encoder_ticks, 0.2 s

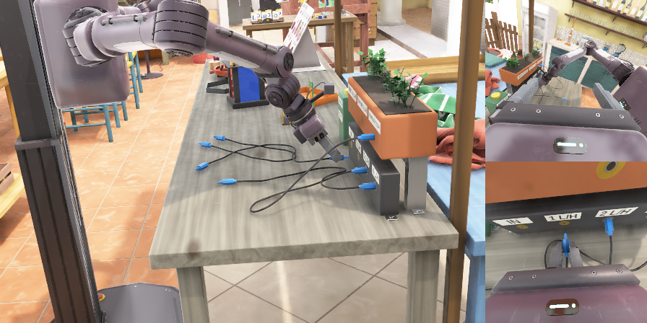R joints 104 56 -125 101 -45 -25 -39, 600 -315 858, 56 -12 -82, -20 -98 0, 13. L joints 69 62 -39 110 -49 49 -91, 449 79 1235, -6 -98 -19, -98 2 18, 110. Torso joints 680. Base. Camera 155 -1510 1342, 17 92 -36, 98 -21 -8
3236,2688,627,3199,1541,1764,1601,13,2836,2749,1602,3297,1486,2604,1016,110,680,0,0,2048

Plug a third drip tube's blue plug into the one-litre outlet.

3228,2672,633,3169,1545,1779,1594,0,2836,2749,1602,3297,1486,2604,1016,110,680,0,0,2048
